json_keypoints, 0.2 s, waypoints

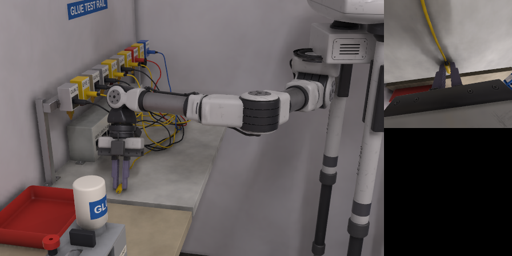R 780 232 17, 3 35 -94, -100 10 0, 13. Base. Camera 588 1285 573, 1 -93 -36, -100 0 -1
{"arm": {"points": [776.1, 190.0, 129.0, 796.3, 230.4, 16.7, 763.9, 233.5, 16.7]}, "base": [0.0, 0.0, 0.000]}

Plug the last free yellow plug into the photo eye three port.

{"arm": {"points": [769.9, 190.3, 143.1, 784.3, 231.2, 30.7, 764.4, 233.3, 30.8]}, "base": [-0.1, 0.0, 0.000]}
